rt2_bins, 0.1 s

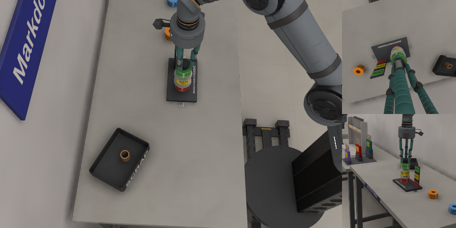R 550 -209 978, 0 0 -100, -47 88 0, 34. Camera 580 433 1902, 1 -44 -90, -100 -5 2

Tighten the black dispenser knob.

0 128 128 128 128 128 86 199
